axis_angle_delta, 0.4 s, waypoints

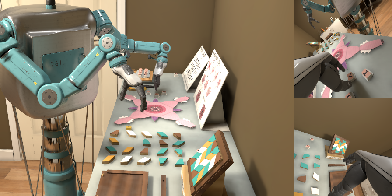R 478 51 257, 0 0 -100, 100 0 0, 96, tips 15 -12 123, 21 106 124, 4 106 125. L 71 628 61, 1 0 -100, -56 83 -1, 20, tips 15 -22 124, 15 -71 126, 6 -43 74. Base. Camera 1291 -715 733, -64 66 -38, 71 70 3

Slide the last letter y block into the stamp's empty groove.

right position: -0.1 0.0 0.0; rotation: 0.51 0.79 0.35 0.1
left position: 0.4 -0.1 -1.6; rotation: 0.04 0.02 -1.00 9.4; gripper: 2.0; thumb: 0.0 0.0 0.0; index: 0.0 0.1 -0.1; middle: 0.0 0.0 0.0
base: 0.0 0.0 0.0
